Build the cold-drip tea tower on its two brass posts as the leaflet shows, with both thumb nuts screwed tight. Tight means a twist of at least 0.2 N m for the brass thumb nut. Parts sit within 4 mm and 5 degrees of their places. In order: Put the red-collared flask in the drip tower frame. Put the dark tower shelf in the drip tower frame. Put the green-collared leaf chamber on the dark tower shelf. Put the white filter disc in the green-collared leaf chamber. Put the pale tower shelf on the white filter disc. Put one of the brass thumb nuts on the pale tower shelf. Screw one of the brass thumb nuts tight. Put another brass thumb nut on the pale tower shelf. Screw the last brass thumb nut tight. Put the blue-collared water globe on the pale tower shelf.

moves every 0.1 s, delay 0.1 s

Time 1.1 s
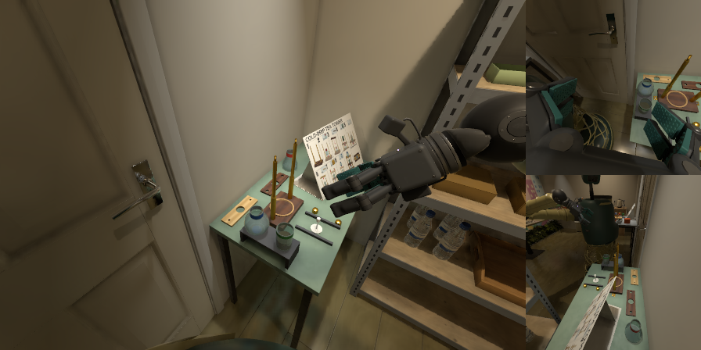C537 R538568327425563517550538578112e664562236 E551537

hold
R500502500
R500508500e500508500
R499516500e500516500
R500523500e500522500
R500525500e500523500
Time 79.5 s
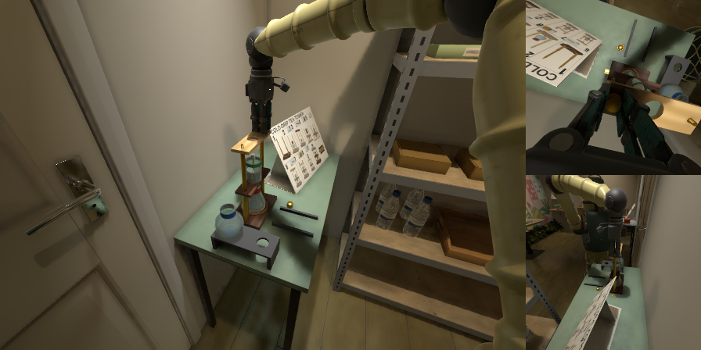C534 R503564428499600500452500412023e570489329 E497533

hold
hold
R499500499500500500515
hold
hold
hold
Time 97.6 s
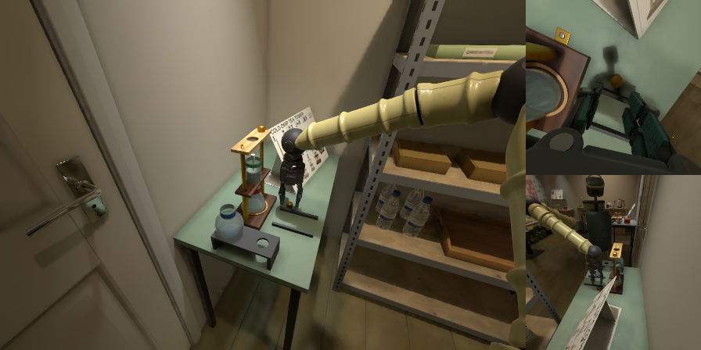C534 R530630410500600500597500475044e611519341 E497533

hold
R501502505
R502505511
R504510519
R505513523
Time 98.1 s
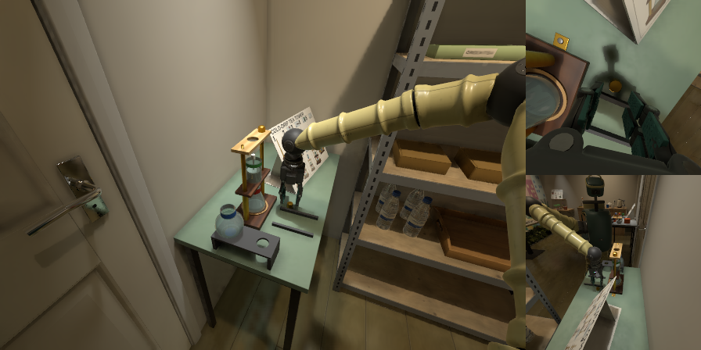C534 R532632415500600500597500474044e610522343 E497533

R504517518
R502519510
R501516504
R500512500
hold
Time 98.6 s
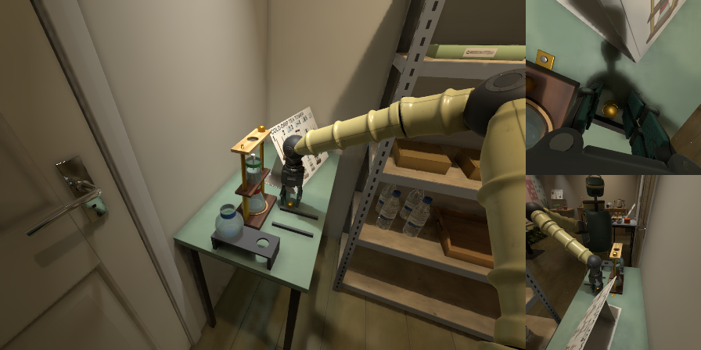C534 R533640420500600500597499474044e609527346 E497533

R500501500
hold
R500500500500500500460
R500500500500500500460
R500500500500500500460
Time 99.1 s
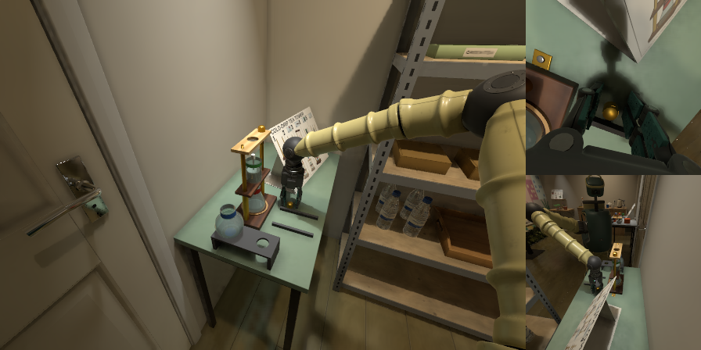C534 R533641420500600500597500474036e608528347 E497533

R500500499500500500474
hold
hold
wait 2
R499490500
R500478499500497500500
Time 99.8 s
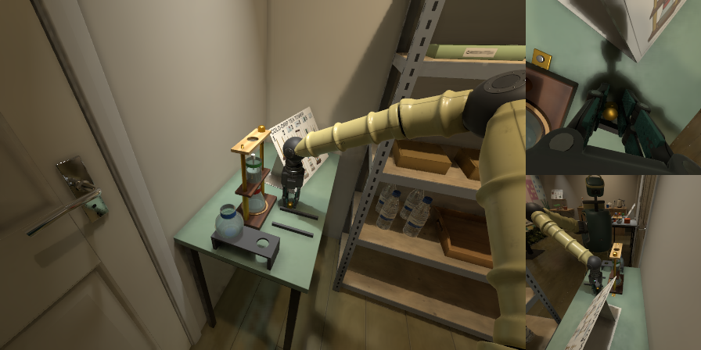C534 R533641420500600500597500474025e609528347 E497533

R501466494500484500500
R501458488500470500500
R502455484500459500500
R502453482499453500500
R501454481499450499500
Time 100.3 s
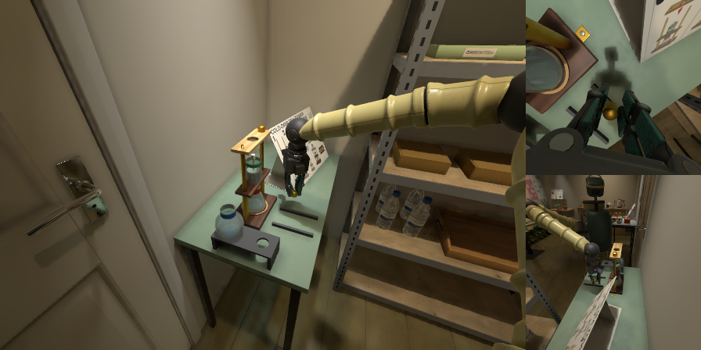C534 R534621415500600501597500524025e616522340 E497533

R500454481499449499500
R496456482499449499500
R493456483499449500500
R488458484499449500500
R485459485499449499500
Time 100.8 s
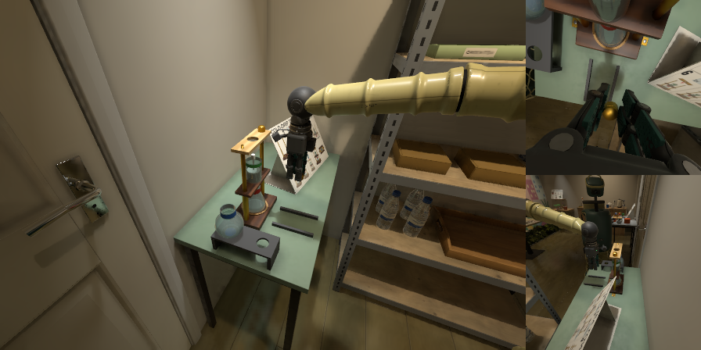C534 R532596405500600500536500593025e625520333 E497533

R480461487500449499500
R476462489500449500500
R472463490499449500500
R469464490499449499500
R467465491500449499500
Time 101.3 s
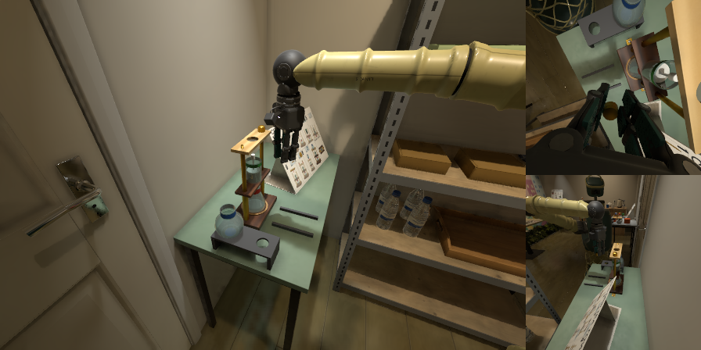C534 R519575398500600500443500582025e622519334 E497533

R467465490500449500500
R468465491500449500500
R467469492500449500500
R463482497500450500500
R461497502500453500500
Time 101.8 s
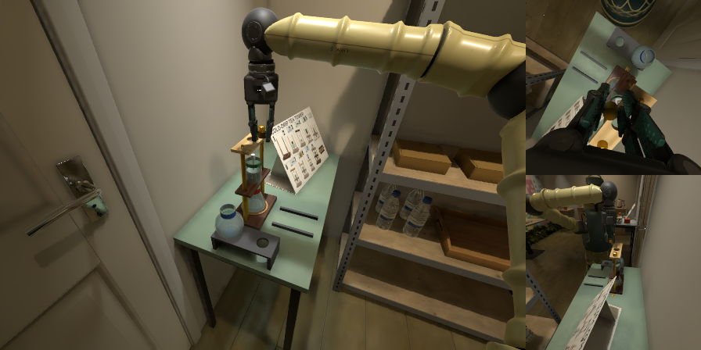C534 R502557394500600500400500500025e609517341 E497533

R467507505500463499500
R476508504500474500500
R488504501500487501500
hold
R500500500
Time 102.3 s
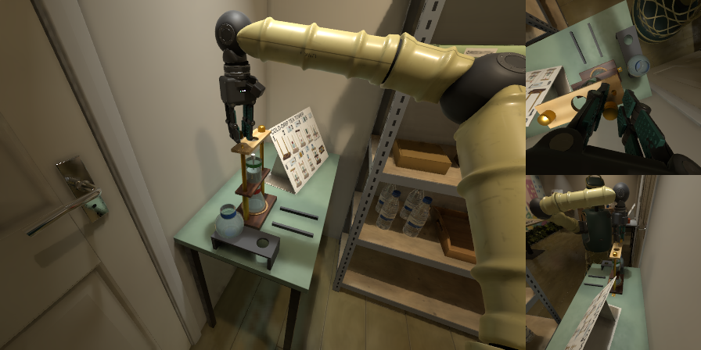C534 R489559396500600500413500451025e597522348 E497533

R499500500500500500500
R499500500
hold
hold
R502502496
R504504492
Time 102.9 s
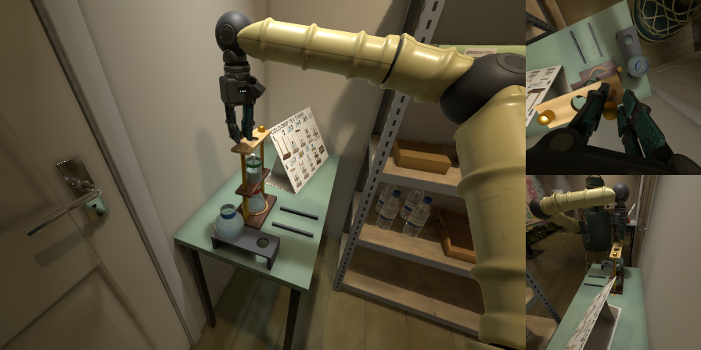C534 R489559396500600500413499451025e597522349 E497533

R506507489
R506509489
R503508494
R500506498
hold
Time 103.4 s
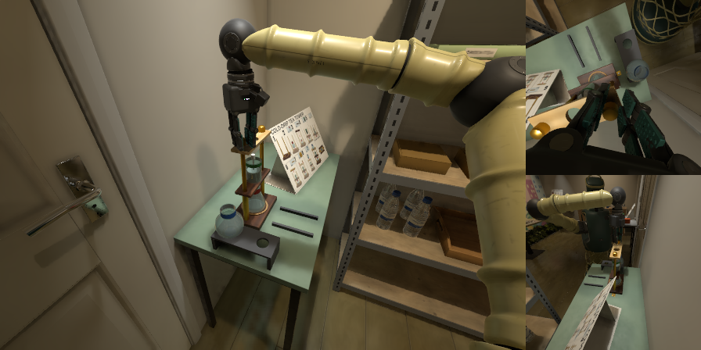C534 R491563391499600500413500451025e601523348 E497533

hold
hold
hold
R499502501
R499503500501503500500
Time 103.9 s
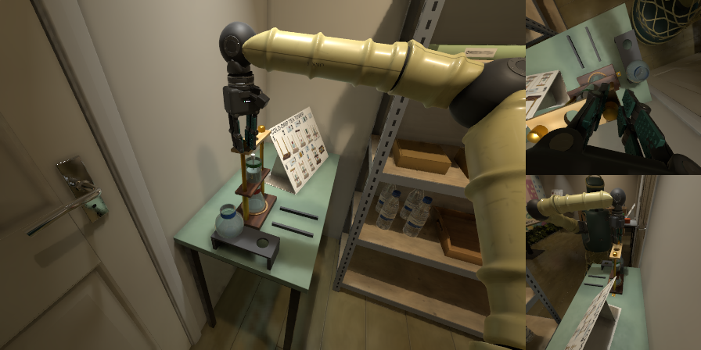C534 R491564391500600499413500451024e601524348 E497533

R496503499501522500500
R493503499500542500500
R492502500499550500500
R492502501499552501500
R492503502500554501500
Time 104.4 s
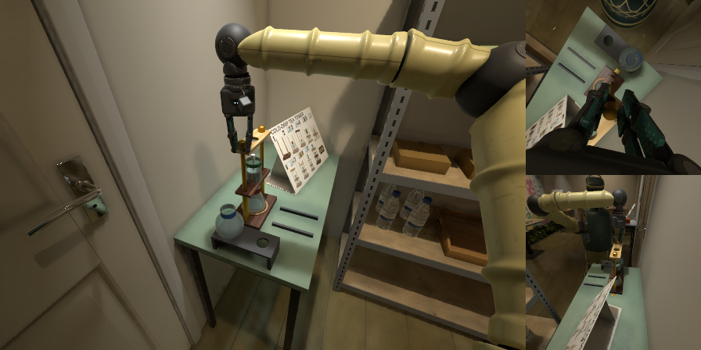C534 R489564391500600500401500510024e599518345 E497533

R492503503500555500500
R493503505500555500500
R493503506500555501500
R495502507501555501500
R496502507501556500500
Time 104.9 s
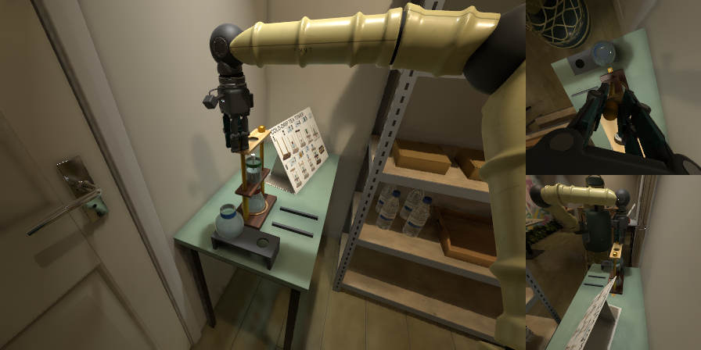C534 R486564393500600500458500591025e593507340 E497533

R498502508501556500500
R499502508501555501500
R501502507501555501500
R502502507501555500500
R503503506500555500500
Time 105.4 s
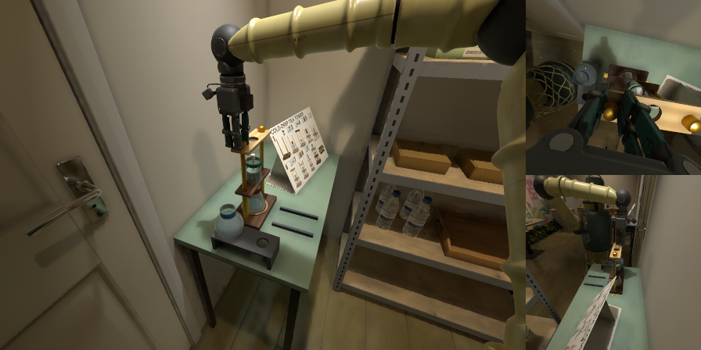C534 R486564397500600500557500582025e586496333 E497533

R504502505501556500500e483477480
R505502503501556500500e482475477
R506502502501555499500e481476477
R506502500501555499500e479477476
R506502499501555499500e477477475
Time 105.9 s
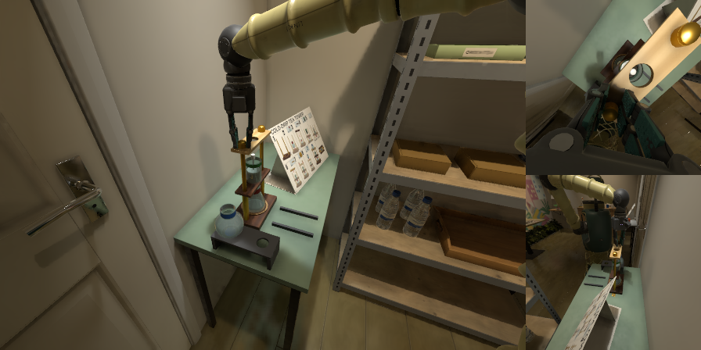C534 R490564398499600499600500492025e578484322 E497533

R505502497500555499500e474477474
R504502496500556499500
R503502495501556499500
R502502494501555499500
R501502494500553499500e469485476
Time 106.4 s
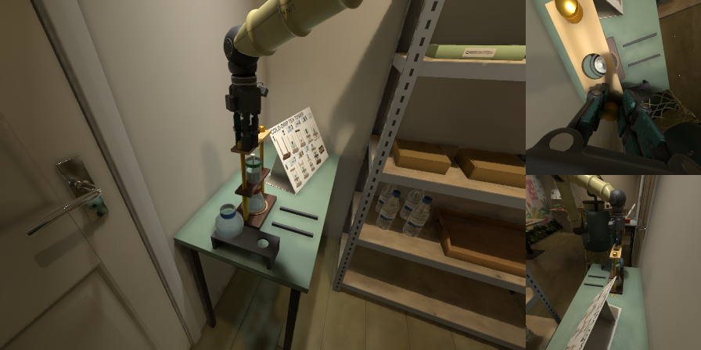C533 R493564396499600500543500410025e566472308 E497533

R500502494500551499500e481492485
R498502494500551499500e493496493
R497502494500550500500e499498497
R497502496500540500500e500499498
R498502498500521500500
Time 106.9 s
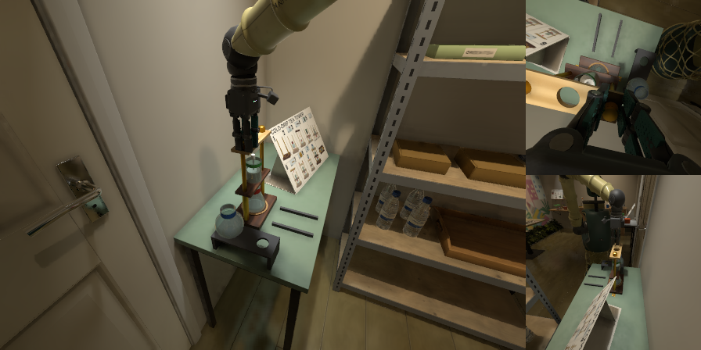C533 R493564392500600500447500415024e558468300 E497533

hold
hold
R499502501500500500513
hold
hold
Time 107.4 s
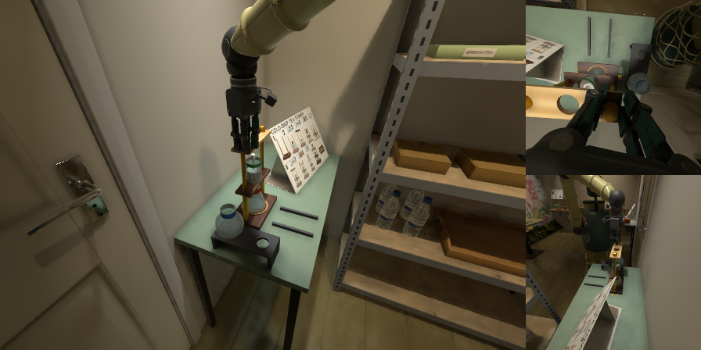C534 R493565392499600500442500418035e558467300 E497533

hold
R500500500500497500500
R499500503500479500500
R498500505500459500500
R498500507499449500500
